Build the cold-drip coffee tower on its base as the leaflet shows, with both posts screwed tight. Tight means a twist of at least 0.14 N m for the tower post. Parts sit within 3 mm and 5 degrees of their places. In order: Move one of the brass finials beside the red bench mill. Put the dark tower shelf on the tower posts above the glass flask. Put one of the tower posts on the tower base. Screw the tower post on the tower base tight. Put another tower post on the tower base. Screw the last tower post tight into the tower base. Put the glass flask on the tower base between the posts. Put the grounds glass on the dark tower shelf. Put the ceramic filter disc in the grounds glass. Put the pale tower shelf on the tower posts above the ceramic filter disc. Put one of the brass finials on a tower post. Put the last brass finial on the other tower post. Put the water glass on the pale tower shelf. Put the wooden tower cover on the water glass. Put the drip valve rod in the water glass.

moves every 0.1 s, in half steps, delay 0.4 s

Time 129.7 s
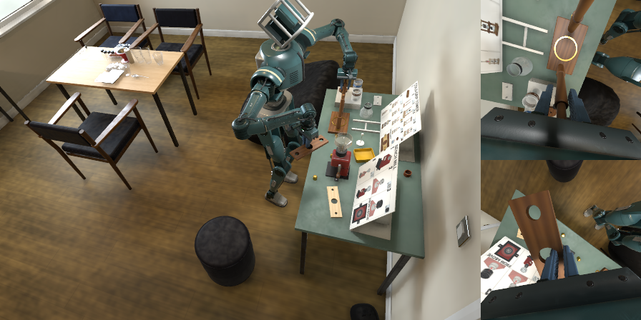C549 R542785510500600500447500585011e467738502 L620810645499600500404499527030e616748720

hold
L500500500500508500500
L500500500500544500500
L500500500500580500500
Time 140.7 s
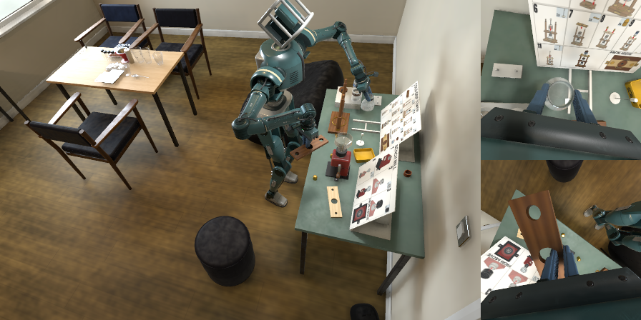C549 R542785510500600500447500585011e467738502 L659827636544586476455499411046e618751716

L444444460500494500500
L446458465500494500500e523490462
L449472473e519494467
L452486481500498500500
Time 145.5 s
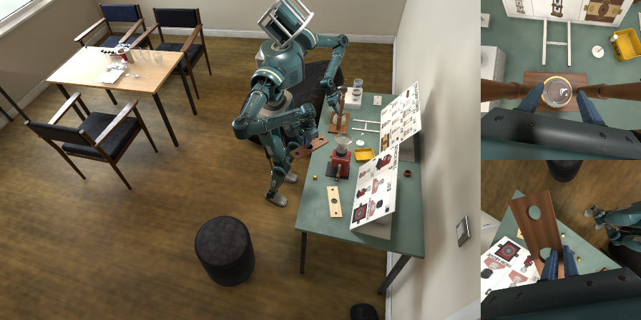C549 R542785510500600500447500585011e467738502 L614839627543587475451499413064e620766704

L533418489502488501500
L537426490500490500500
L538440493500490500500
L540454494500492500500
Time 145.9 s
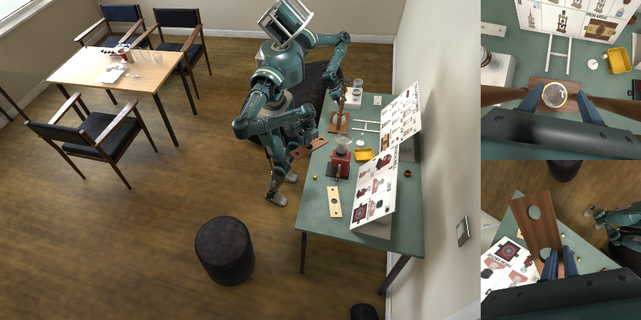C549 R542785510500600500447500585011e467738502 L618821624546587481462500408064e623759703

L544464495500494500500
L550474500
L556482507500498500500
L558488517500496500500
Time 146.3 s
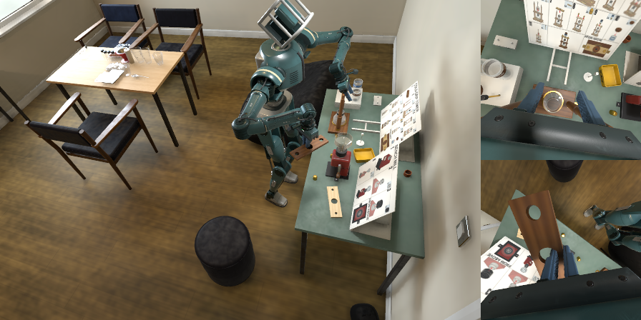C549 R542785510500600500447500585011e467738502 L626809623546587484468500405064e625754702

L559494524501496498500
L554500522501496498500
L550502516e494490515
L554500515498502499500e492484518
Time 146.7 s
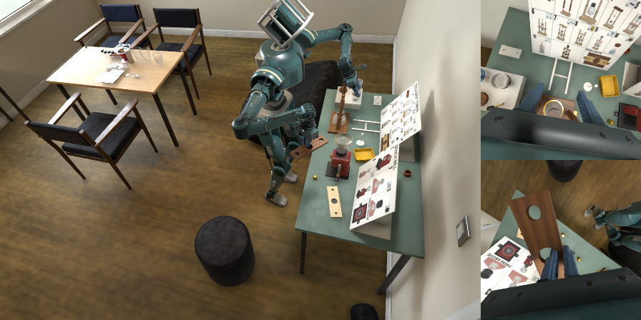C549 R542785510500600500447500585011e467738502 L637803624547587485470500404064e624749705

L561498520500508500500e488488527
L551492523500512500500e485488528
L538486519500512500500e487488525
L519490511
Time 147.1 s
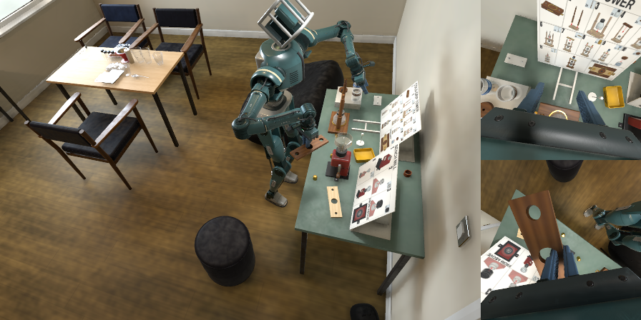C549 R542785510500600500447500585011e467738502 L649803628547587486472500404064e622747710

L505498502500502500500
hold
L500500500
B499500501
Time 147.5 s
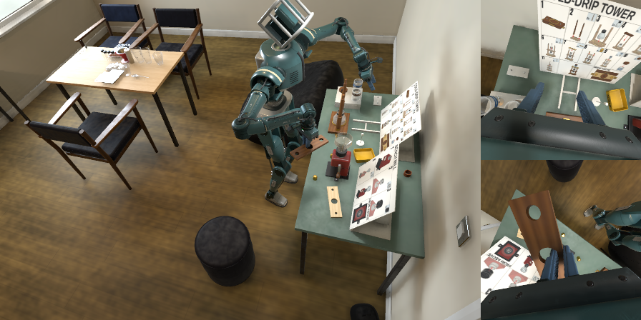C549 R542785510500600500447500585011e467738502 L659801632546587482465500406064e620744715

B498498509
B495494523
B492491539
B489488551
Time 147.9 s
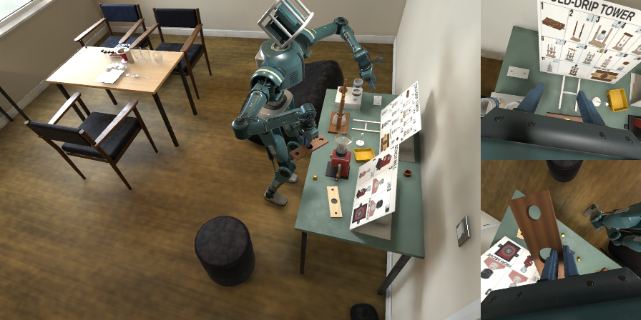C549 R542785510500600500447500585011e467738502 L659801632546587482464499407064e619744715

B488485561
B487484566
B487484567
B487485564
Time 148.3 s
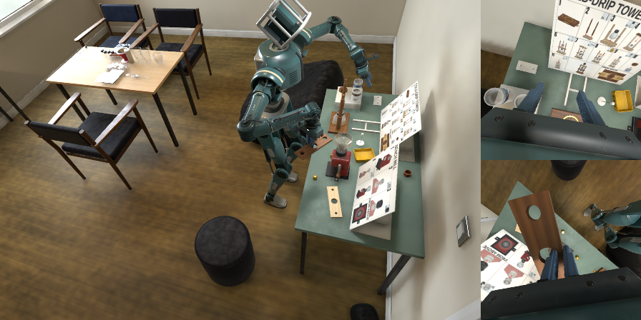C549 R550785512500600500438500579011e477738496 L653801646548587487475499403064e605744725

B488486556
B491489544
B494493531
B497497515
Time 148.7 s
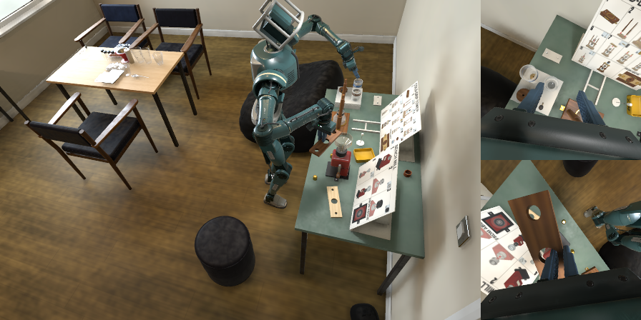C549 R563785517500600500425500566011e491738489 L641801668549587496493499400064e582744735

hold
hold
hold
hold
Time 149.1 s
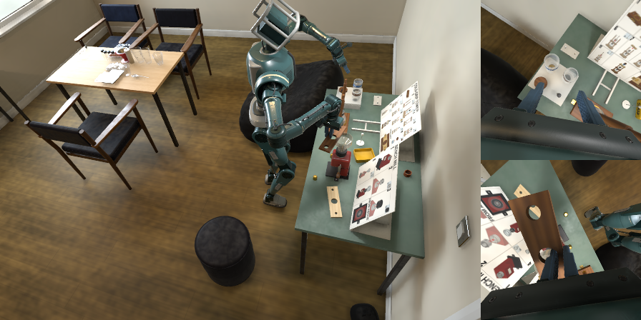C549 R571785522500600500418500557011e505738484 L630801681549587502505499400064e560744741

hold
R509502524500498500500
R519504552500496500500
R529504577500494500500
R536504592500492500500
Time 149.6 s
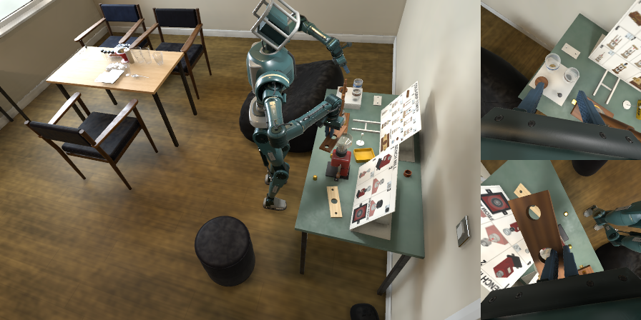C549 R571785522500600500418500557011e506738484 L630801681549587502505499400064e560744741

R537502599500492500500
R539498600500492500500
R539494600501492498500e609504546
R539492600501492498500e602498552
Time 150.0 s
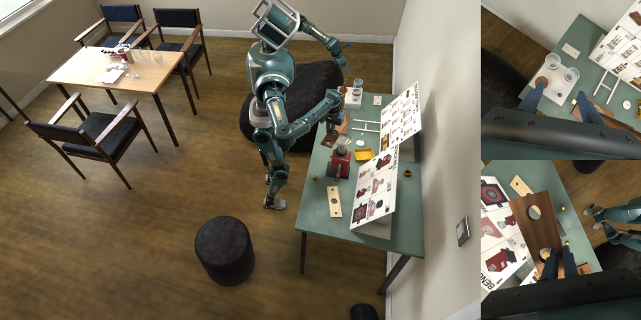C549 R575786532500600500416500554011e516740485 L630801681549587502505499400064e560744741

R539488598500492500500
R539486598500492500500
R539486598501492498500
R539488598501492498500
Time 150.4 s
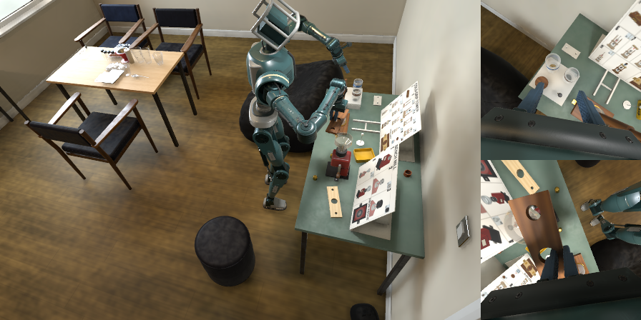C549 R583786554500600500413500549011e541742493 L630801681549587502505500400064e560744741

R537492599500492500500
R537498599500492500500
R537504599503492499500e551492588
R536512601503492499500 Le500498500
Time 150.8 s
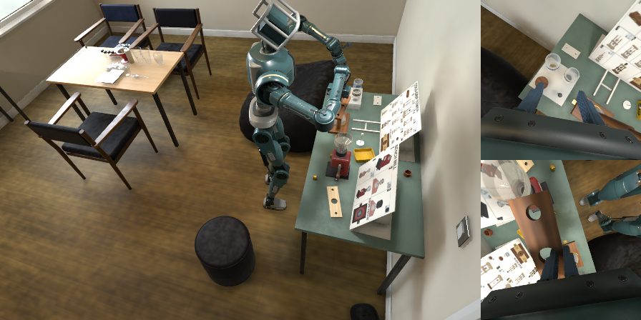C549 R591783577500600500410500543011e562742509 L630801681549587502505500400064e560744741

R535516599501492498500
R533520598501492498500
R532526591500494500500
R529526578501494498500
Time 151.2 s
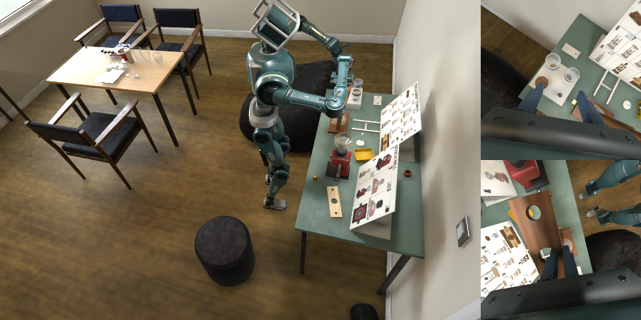C549 R599783599499600500407500538011e576741529 L630801681549587502505500400064e560745741

R520524555
R512522532
R506514511
hold
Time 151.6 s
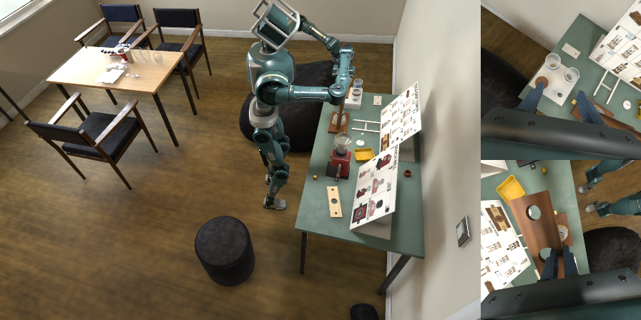C549 R606787621499600499406500533011e582741550 L630801681549587502505500400064e560744741

hold
R500500500
hold
hold
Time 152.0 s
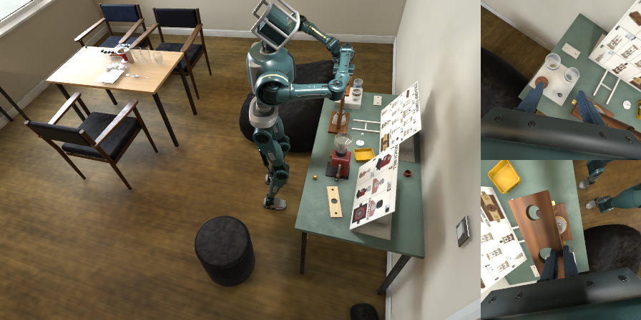C549 R609792629500600500405500531011e583743559 L630801681549587502505499400064e560744741

hold
R497498503501498503500
R495498507503496503500
hold
R499500502502500501500
hold
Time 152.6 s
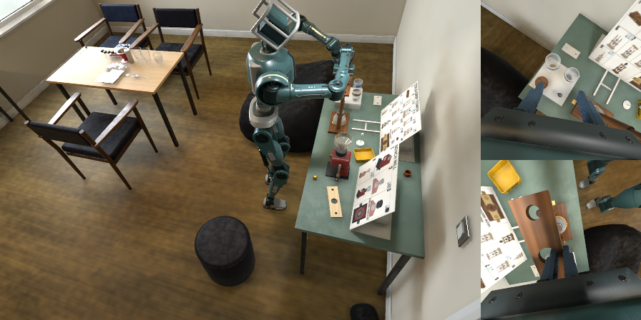C549 R609792630500600500405499531011e583743559 L630801681549587502505499400064e560744741

hold
hold
hold
hold
